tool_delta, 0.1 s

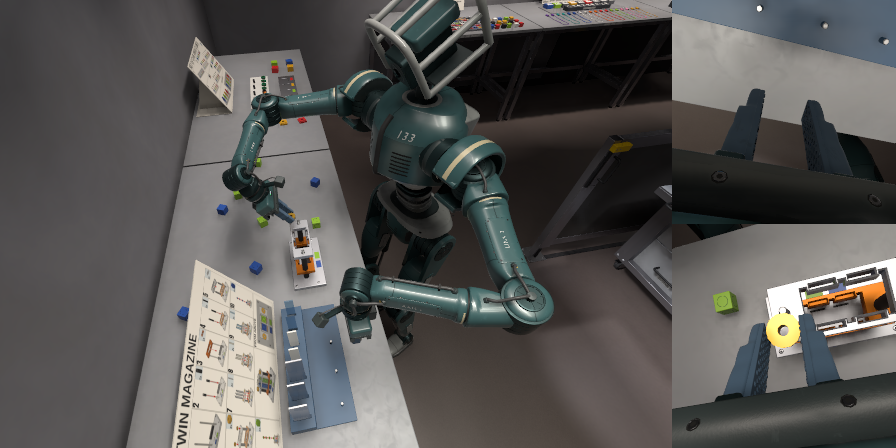R -156 735 704, 56 82 10, 17 0 -98, 25. L 34 772 344, 0 100 0, -19 0 98, 32. Base. Camera 919, -1 74 67, 100 1 0

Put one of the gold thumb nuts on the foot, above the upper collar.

R500500501500500500491 L500500500 B500500500
